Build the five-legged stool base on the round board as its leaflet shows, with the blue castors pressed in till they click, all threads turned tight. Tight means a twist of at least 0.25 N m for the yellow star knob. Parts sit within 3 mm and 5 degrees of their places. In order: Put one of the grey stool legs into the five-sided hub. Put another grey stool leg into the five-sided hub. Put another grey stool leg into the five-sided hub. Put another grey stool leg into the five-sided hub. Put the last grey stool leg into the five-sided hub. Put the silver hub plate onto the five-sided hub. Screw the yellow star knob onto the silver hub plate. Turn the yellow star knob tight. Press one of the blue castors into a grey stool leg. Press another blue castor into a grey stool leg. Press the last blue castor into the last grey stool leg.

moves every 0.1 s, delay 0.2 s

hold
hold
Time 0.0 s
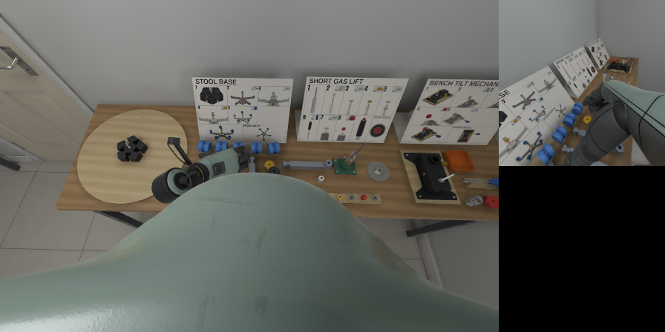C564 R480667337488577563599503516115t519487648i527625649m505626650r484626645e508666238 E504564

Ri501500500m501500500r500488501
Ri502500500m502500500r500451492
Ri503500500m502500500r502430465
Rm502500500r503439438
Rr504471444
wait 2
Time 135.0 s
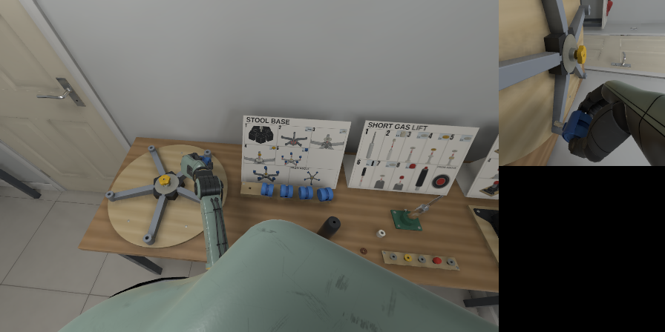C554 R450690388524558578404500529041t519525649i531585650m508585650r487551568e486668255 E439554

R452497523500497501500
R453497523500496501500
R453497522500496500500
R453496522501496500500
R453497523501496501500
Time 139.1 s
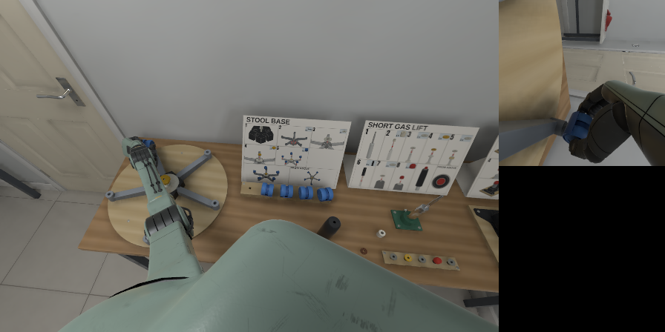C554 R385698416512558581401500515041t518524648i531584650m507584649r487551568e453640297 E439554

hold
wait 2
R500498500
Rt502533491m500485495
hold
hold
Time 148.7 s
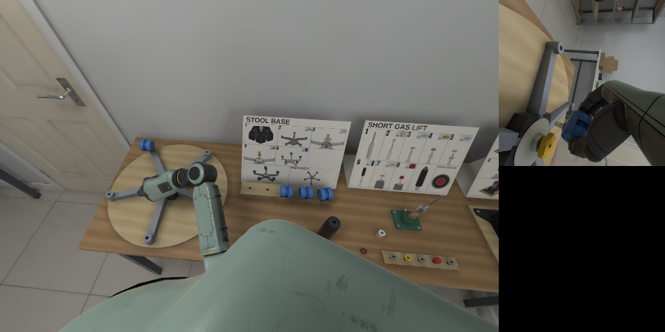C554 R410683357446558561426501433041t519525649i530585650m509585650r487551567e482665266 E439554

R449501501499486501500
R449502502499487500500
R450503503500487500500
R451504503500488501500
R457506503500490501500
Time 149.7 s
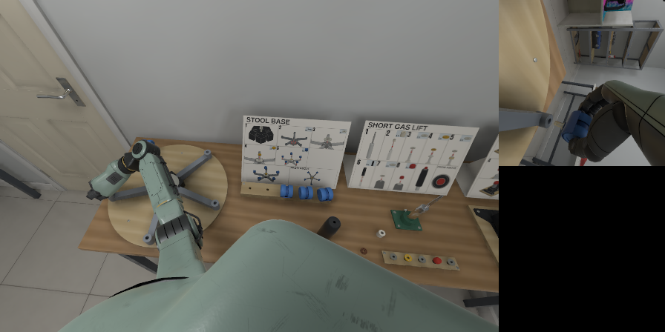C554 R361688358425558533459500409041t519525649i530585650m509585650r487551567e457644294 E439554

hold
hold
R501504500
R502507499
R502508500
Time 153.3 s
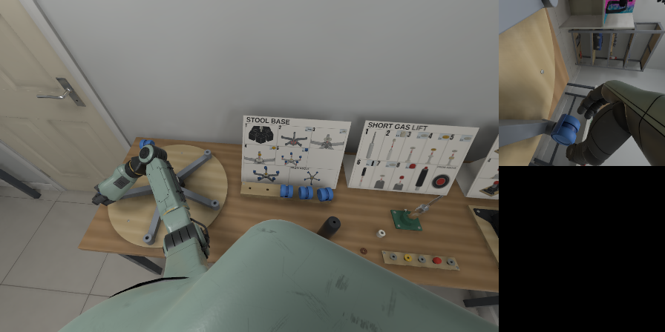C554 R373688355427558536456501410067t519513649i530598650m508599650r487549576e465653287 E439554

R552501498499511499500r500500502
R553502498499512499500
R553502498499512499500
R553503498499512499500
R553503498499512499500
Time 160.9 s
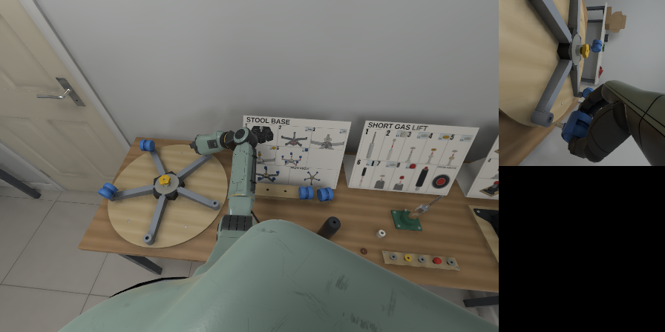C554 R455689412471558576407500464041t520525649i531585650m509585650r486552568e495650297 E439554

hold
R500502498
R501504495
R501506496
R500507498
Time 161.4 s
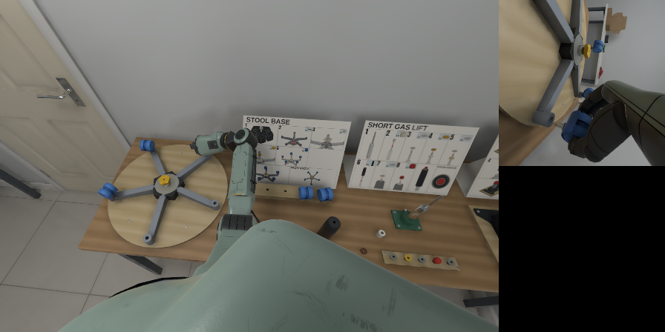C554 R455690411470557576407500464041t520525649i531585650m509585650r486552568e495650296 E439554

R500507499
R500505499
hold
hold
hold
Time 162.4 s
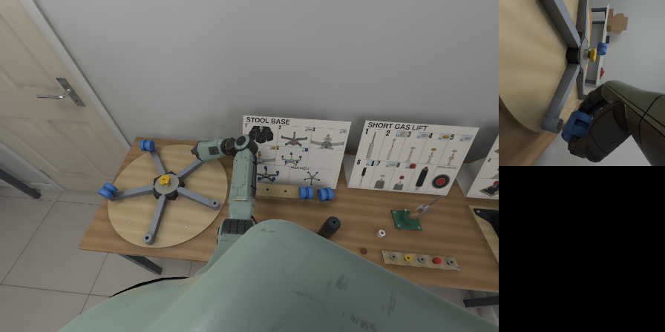C554 R456696409470557577407500464041t520525649i531585650m509585650r486552568e495652294 E439554

R500514500
R500514500
R500512499
R500504500
R500498500
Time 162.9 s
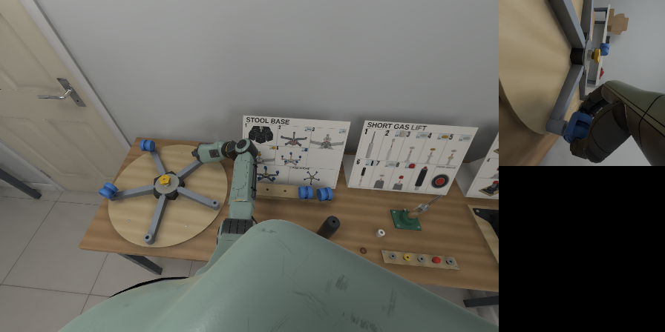C554 R455698410470556577407500464041t516525648i530584650m508585650r486552568e494652295 E439554

R500497500t505532491i499484496
hold
hold
hold
hold
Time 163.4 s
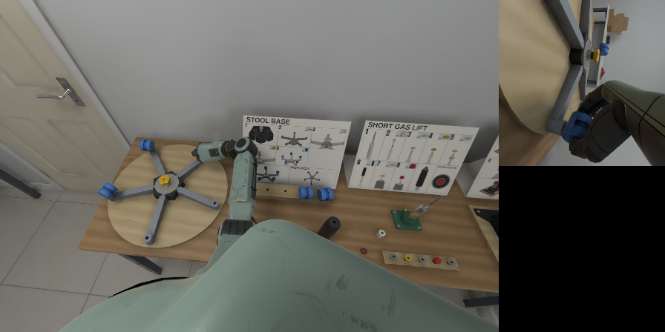C554 R456697409470557576407500464041t518525648i531584650m509585650r486552568e495652294 E439554

R500498500
R500497500
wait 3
R501499499
R502499498t503532491
R502499498
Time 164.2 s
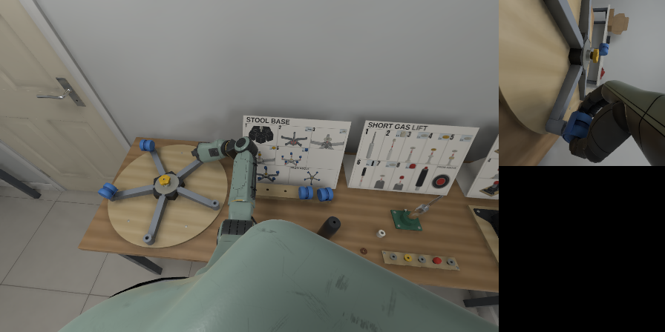C554 R456697409471557576407500464041t518525648i531584650m509585650r486552568e495652293 E439554

hold
R501500499
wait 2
R501499499
R501499498
hold
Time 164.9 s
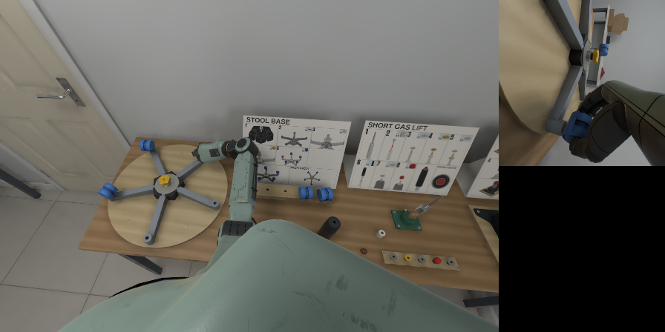C554 R456697408470557576407500464041t518525648i531584650m509585650r486552568e495652293 E439554

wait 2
R500499500t501516497i499492498m499491497
Rt500501500i500499500m500499500
R500498500t500499500i500501500m500501500
hold
R500499500t500500499i500501500m500501500
R500499499t500499500i500501500
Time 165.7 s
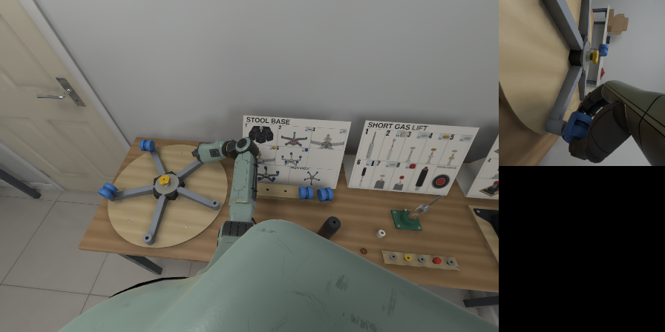C554 R457696408470557576407500464045t518522649i531586650m509587650r486552568e495652293 E439554

R501494497t500496500i500505500m500505500r500500501
R502488494t501493500i500508499m500508499r500498505
R506480488499501500500t501491500i500510500m499510499r500499506
R510473482498501499500t501493500i500509500m499508499r500499506
R517475474496502498500r500499506
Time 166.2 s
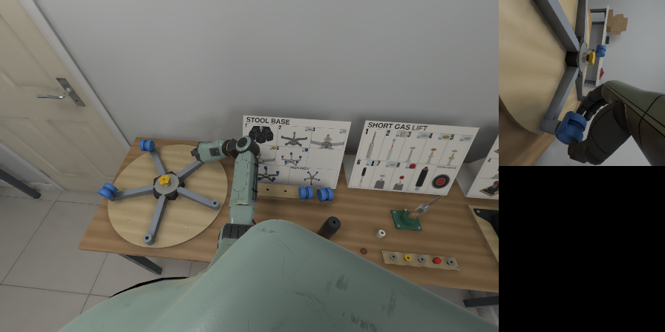C554 R458691405471558576407500464059t518516648i531594650m509595650r487550572e495654289 E439554

R524480468494504498500t501499500m500502500r500499505
R528485465492504498500r500499504
R528488465491504498500
R522493473493504498500
R514496483495502498500r500500501
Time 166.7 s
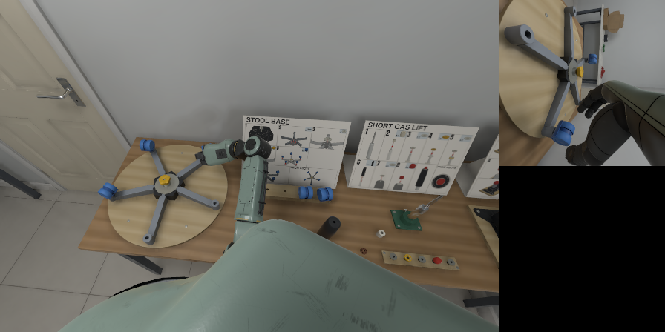C554 R471681388478567571404500470068t519512648i531600650m508600650r487549579e498661278 E439554

R507498492497501499500
hold
hold
hold
hold
hold
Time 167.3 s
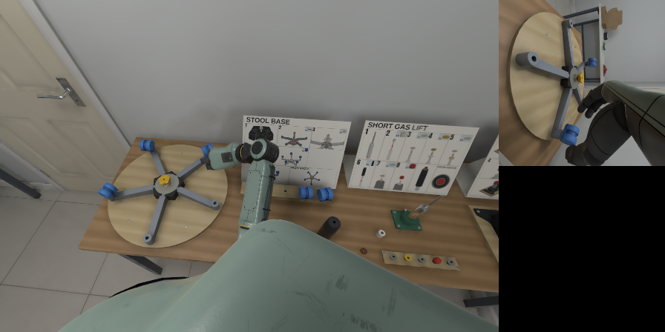C554 R475680383481571568404500473068t519512648i531600650m508600650r487549580e499662275 E439554

hold
R500501500
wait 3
B498500500
B493500500
B485500500
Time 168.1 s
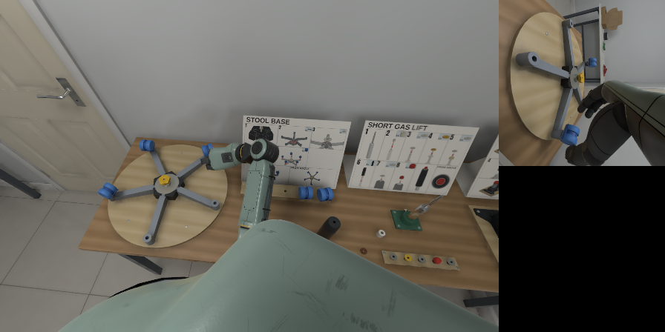C554 R475680383481571568404500473068t519512648i531600650m508600650r487549580e499662275 E439554

B476500500
B468500501
B462500501
B456500501
B450500501
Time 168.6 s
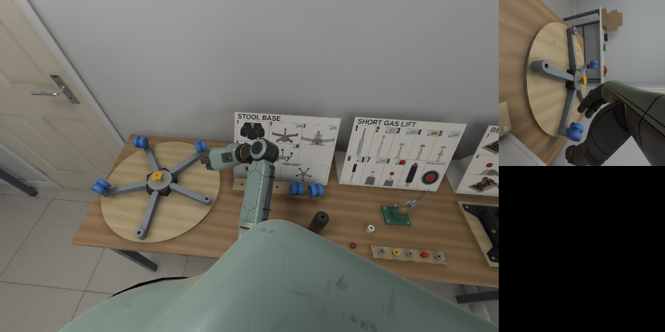C554 R475680383481571568404500473068t519512648i531600650m508600650r487549580e499662275 E439554

B445500501
B442500501
B440500500
B438500500
B438500500
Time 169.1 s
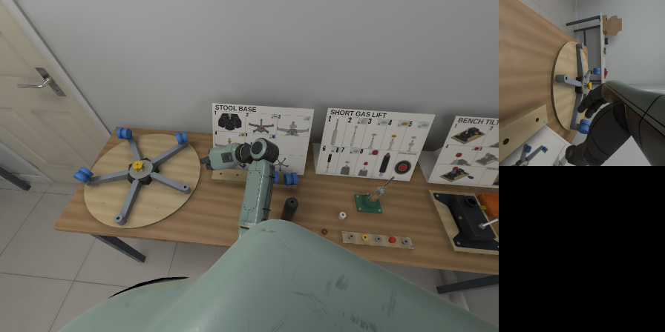C554 R475680383481571568404500473068t519512648i531600650m508600650r487549580e498662275 E439554

B439500501
B441500501
B444500500
B449500500
B454500500
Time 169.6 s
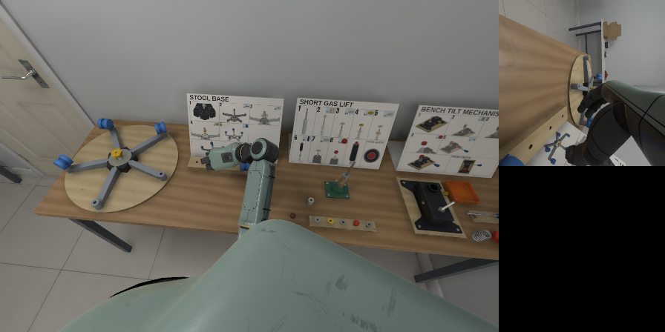C554 R475680383481571568404500473068t519512648i531600650m508600650r487549580e498662275 E439554

B459500501
B466500500
B474500500
B481500500
B489500500
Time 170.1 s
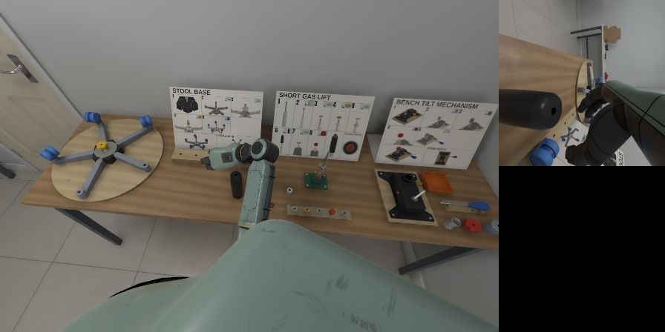C554 R475680383480570568404500473068t519512648i531600650m508600650r487549580e498662276 E439554

hold
hold
R504504505499501499500
R511507509497502499500
R521512516495503499500
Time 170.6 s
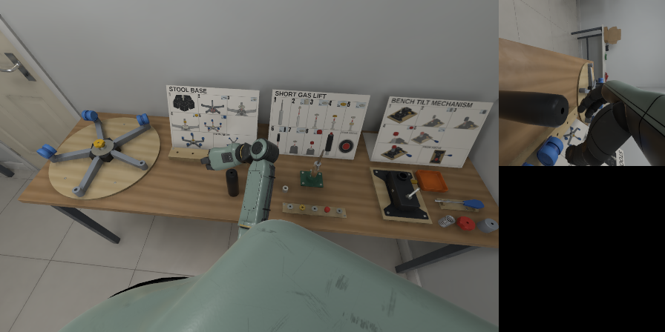C554 R476681384482571568404500473068t519512648i531600650m508600650r487549580e499661276 E439554

R528516523493503498500
R530519526492504498500
R529518525492504498500
R523513519494503498500
R515508512496503498500
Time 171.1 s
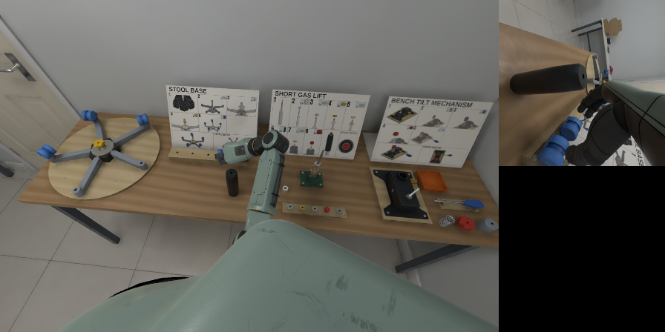C554 R490690395487580559402499479068t519512648i531600650m508600650r487549580e505654289 E439554

R507504505
hold
hold
hold
hold
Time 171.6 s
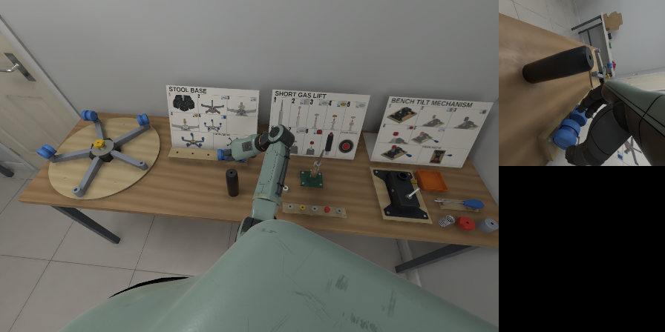C554 R494692398490582556402500482068t519512648i531600650m508600650r487549580e507651293 E439554

R498507504t500503500i500498500m500498500
R497515508t500506500i500495500m500495500
R497518511
R497517512t500505500i500495500m500495500
R497515510t500504500i500495500m500495500
R498511507t500504500i500495500m500495500
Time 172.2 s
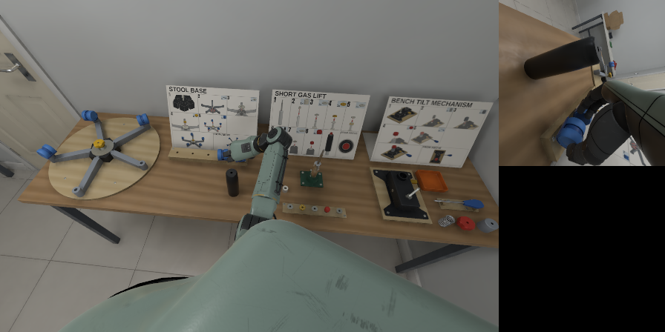C554 R493699402490582556402500481059t520517648i531595650m508595650r487549580e507648297 E439554

R499506503t500503500i500495500m500496500
R498503502t500503500i500495500m500497501
Rt500503500i500495500m500497501
Rt500504500i500495500m500503501
Rt500499500i500495500
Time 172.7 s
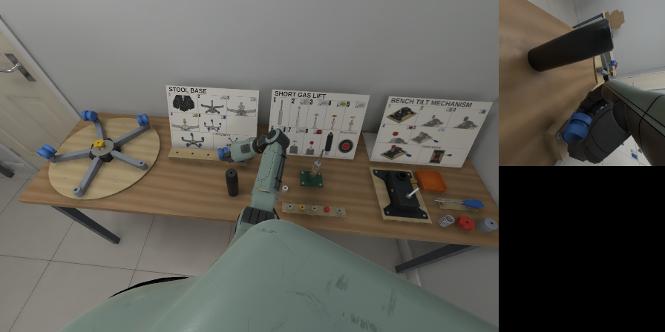C554 R493703404489582556402500481045t520522648i531588650m509585649r487549580e507646299 E439554

Rt501511499i499495499m499496499r500500499
Rt502523495i498490497m499489497r500500496
Rt503533492i498486496m499485496
Rr500500496
Rt503533491i499485496m499486495r500500497
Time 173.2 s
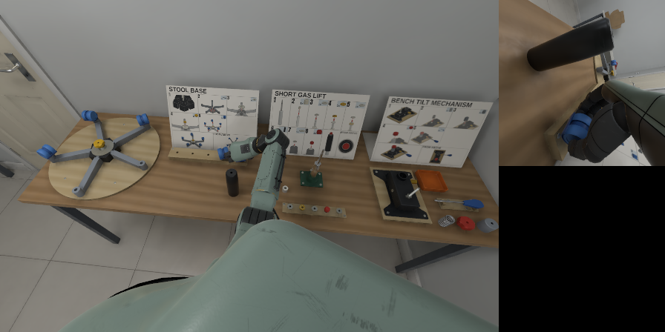C554 R493703404489582556402500481042t520523648i531584650m508583649r487549577e507646299 E439554

Rr500500497
R499499500r500500497
R499494500r500501497
R499487500
R495476501501499500500t502532491m499485495r500501497
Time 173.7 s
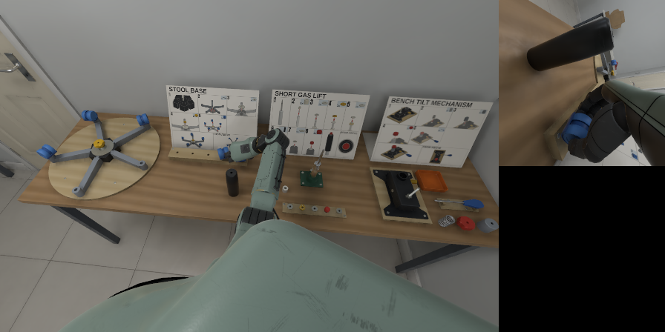C554 R493703404490582556402500481041t520524649i531584650m509583649r487549572e507646299 E439554

R489470503502498501500
R477469508503496501500r500501497
R467475513504494501500t502525494i498488497m499488496
R459482514505493502500t502526494r500502498
R454486512505493502500t502529493i498486497m499486496
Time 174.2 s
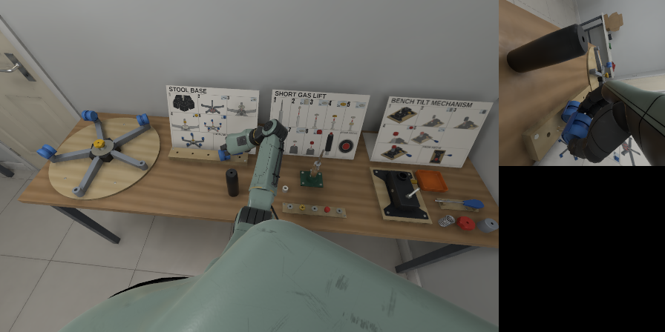C554 R485689407487580559403501477041t520524648i531584650m508584649r487551568e504645302 E439554

R450491507505493502500t504533492i498485497m499485495
R448493504505493502500i499486497
R448497500505494503500t504532491
R449499498505494503500t503532491m500484494
R450501495504494502500
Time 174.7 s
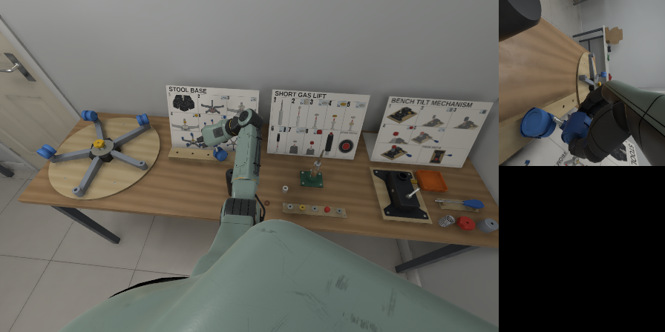C554 R459683413476574563406500465041t519524649i531584650m508584650r487552567e494643305 E439554

R450500493504495502500
R449500490504495502500
R449500489504495502500
R450500488503495502500
R451501486503495502500
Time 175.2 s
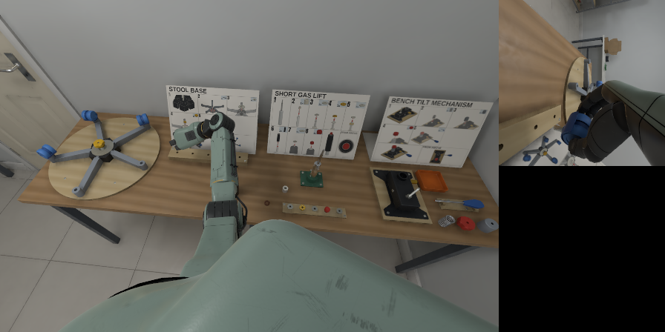C554 R430683410468568566410500455041t519524649i531584650m509584650r487552567e483644303 E439554

R451502486504495503500
R451502486504495503500
R451503485503495502500
R452504485503495502500
R457506486503495503500
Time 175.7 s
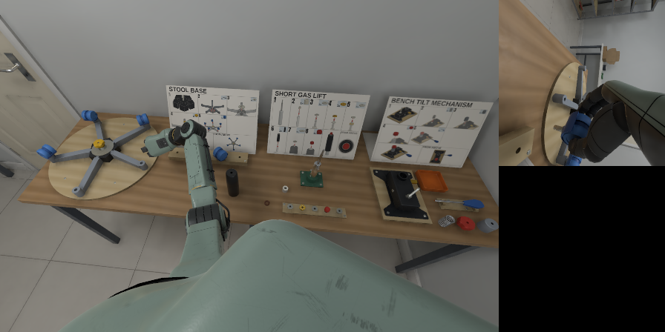C554 R402684403459562567415500448041t519524649i531584650m509584650r487552567e472644301 E439554

R464508489503495503500
R477508493
R489507496501499501500
R497504498
hold
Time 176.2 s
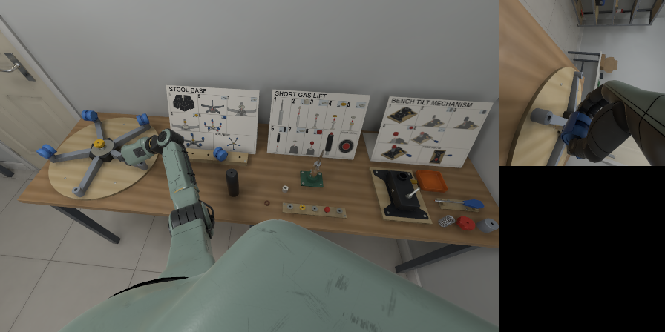C554 R383688397452558566419500442041t519524649i531584650m509584650r487552567e465643300 E439554

R501500500
hold
hold
hold
hold
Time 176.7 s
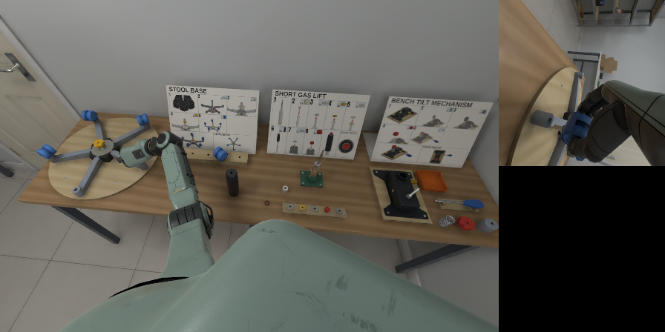C554 R382689397452558566419500441041t519524649i531584650m509584650r487552567e465643300 E439554

R500499499
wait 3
R502502498
R503504495
R503506494
R502506496
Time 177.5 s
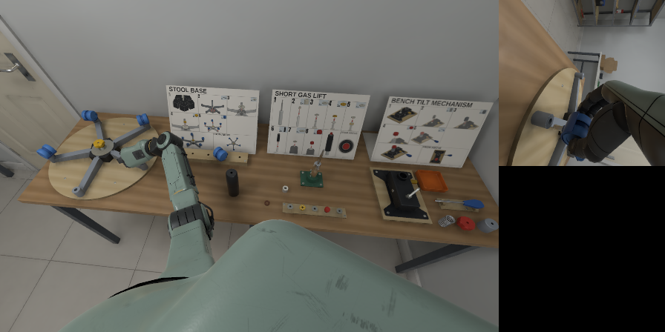C554 R383690396452558566419500441041t519524649i531584650m509584650r487552567e465644299 E439554

R501507498
R500506500
R500503500
hold
hold
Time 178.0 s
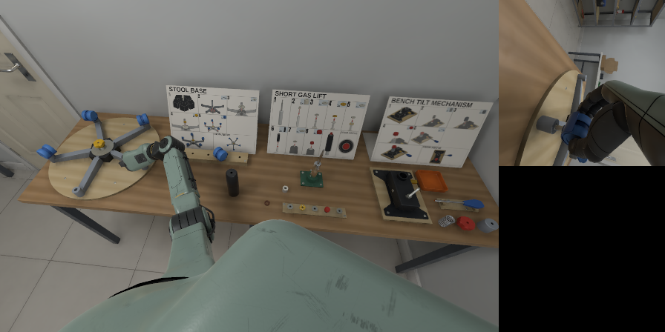C554 R383693395452558566419500441041t519524649i531584650m509584650r487552567e466644298 E439554

R501504497
R502509495
R501513496
R500513499
R500513500
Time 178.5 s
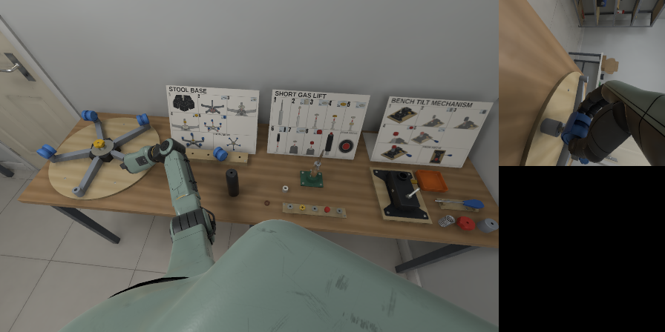C554 R384696393452558566419500441041t519524649i531584650m509584650r487552567e466645297 E439554

R500517499
R500516500t506532491m499483494
R499512500t505532491i498485496m499485495
R497503499499499498500
R497496499
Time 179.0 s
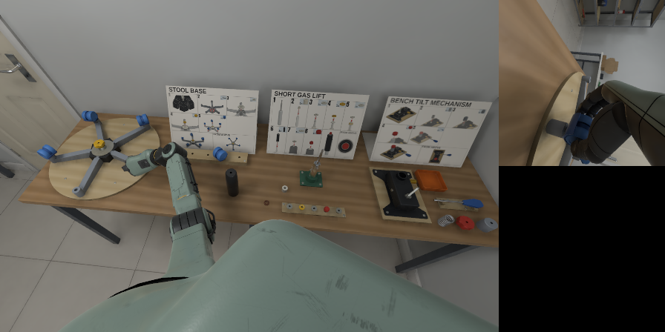C554 R384698394451556567419499442041t514523648i531583650m508583649r487552567e465645298 E439554

R498495500
hold
hold
hold
R499499500t503525495i499489498m500489497
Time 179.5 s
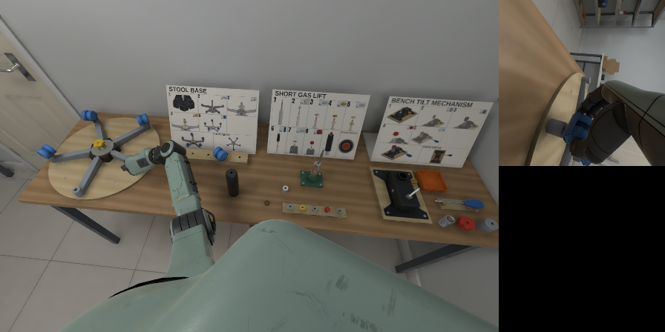C554 R384697393452558566419500441041t517523648i530583650m508583649r487552567e466646297 E439554

R500500500t501508499i500496499m500496499
Rt500499500i500501500m499500500
Rm499500500
Rm500501500
R500498500t499500500i500501500m500501500
R502494498t499498500i500503500m500503500
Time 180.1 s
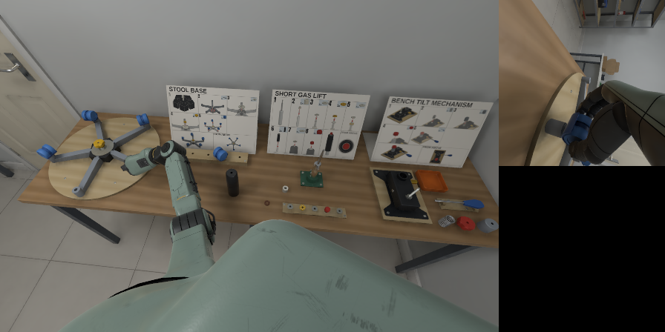C554 R384697393452558566419500441045t517521648i531585650m508585650r487552567e466645297 E439554

R504489495t500495500i500509500m500508500r500498504
R508481492500501500500t502493500i500511500m500511500r500498506
R512477491500503500500t502492500i500511500m500511500r500499506
R518481494500507500500t502496500m500507500r500499507
R524490499500512500500r500499506
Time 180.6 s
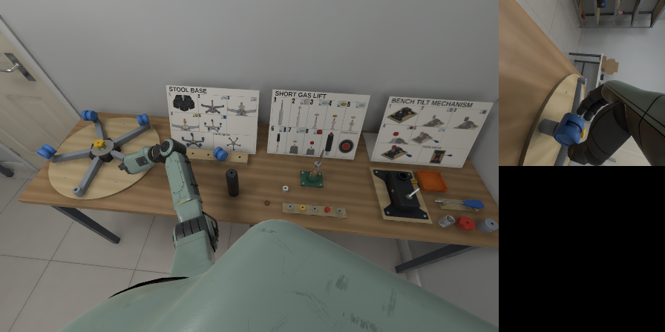C554 R387689390453558567418500443063t518514648i531596650m508596650r487550572e469650292 E439554

R528498502500516500500r500498505
R530502504501517500500r500499503
R531503504501518500500
R531503505500518500500r500500501
R530503505500518500500
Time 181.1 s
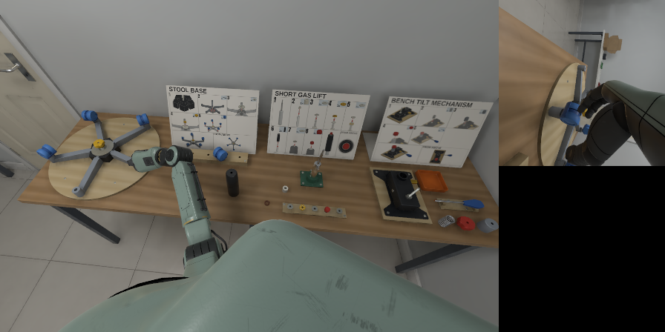C554 R404688391474558578405500468068t519512648i531599650m508599650r487548579e475659279 E439554

R530503505501518500500
R530503505501518500500
R531503506501519500500
R531503506500519500500
R530503506500518500500
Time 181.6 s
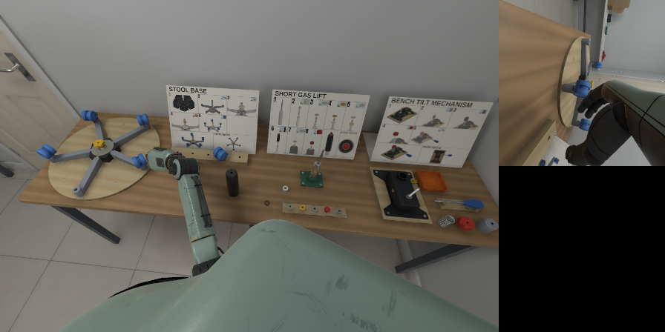C554 R422689395502557582400500502068t519512648i531599650m508599650r487548580e479664269 E439554

R530503506501518499500
R530503506501518499500
R530503506500518499500
R531504506500519500500
R531503507500519500500
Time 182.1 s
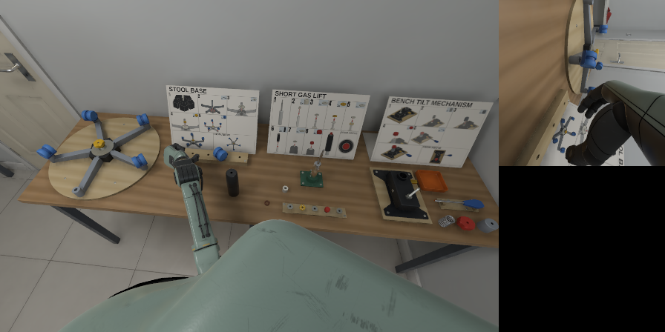C554 R440691398529557577406500535068t519512648i531599650m508599650r487548580e481665265 E439554

R530503507500518499500
R529503507500517499500
R528504506500517499500
R521502505500513499500
R513501503500508499500
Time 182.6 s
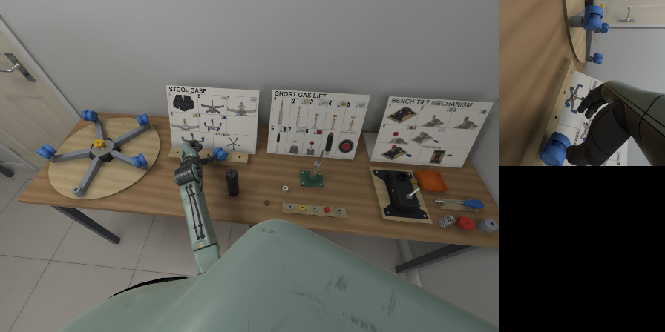C554 R458692401552557563423500564068t519512648i531599650m508599650r487548580e480665266 E439554

R506501501500504499500
hold
hold
hold
hold
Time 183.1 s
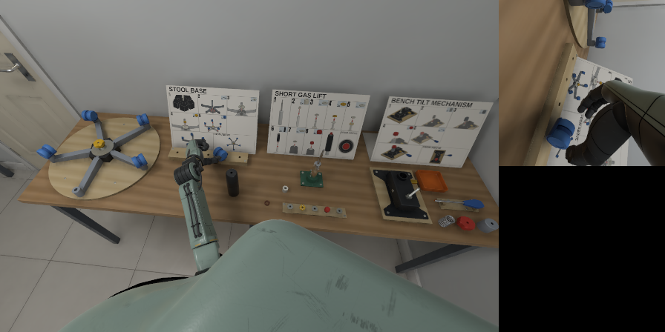C554 R461693401557557559428500570068t519512648i531599650m508599650r487548580e480664267 E439554

hold
R500501501
hold
R500500500
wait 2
R505508504t500504500i500496500m500497500
R510516509500500501500t500506500i500495500m500495500
R512519512i500495500
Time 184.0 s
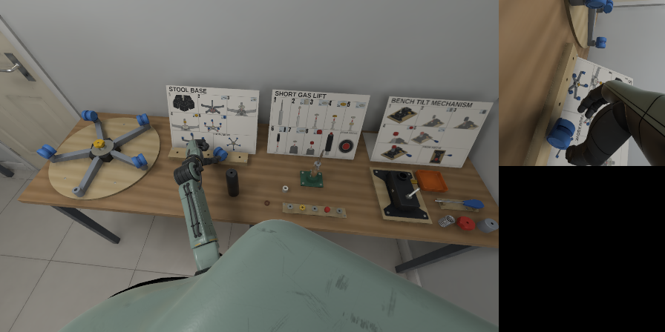C554 R462693401557557559428500570068t519513648i531599650m508599650r487548580e480664268 E439554

R512517512t500504500i500495500m500495500
R510515510500500500500t500504500i500495500m500495500
R508511508i500495500m500495500
R505506504t500504500i500495500m500495500
Rt500504500i500495500m500495500
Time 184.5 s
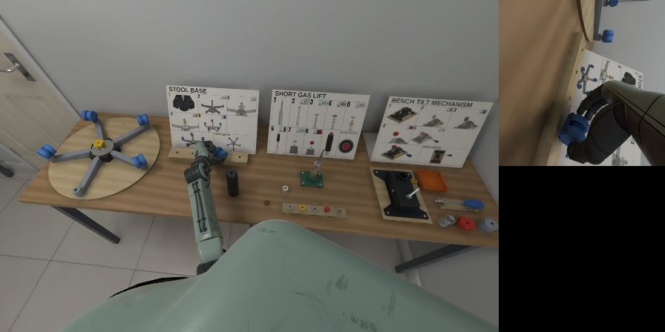C554 R468702407557558558429500570052t519520648i531591650m508591650r487548580e481663272 E439554

Rt500504500i500495500m500495500
Rt500504500i500495500m500495500
R500500500t501505499i500497499m500498499
Rt501518497i499492498m500493497r500500497
Rt503529493i498487497m500488496r500500496
